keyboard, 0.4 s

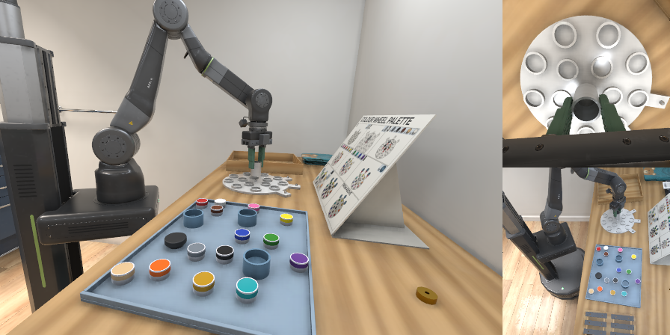R 26 175 815, 0 100 0, 72 0 70, 36. Camera 249, 1 22 97, 100 -5 0

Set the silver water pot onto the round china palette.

> d1 s1 x10
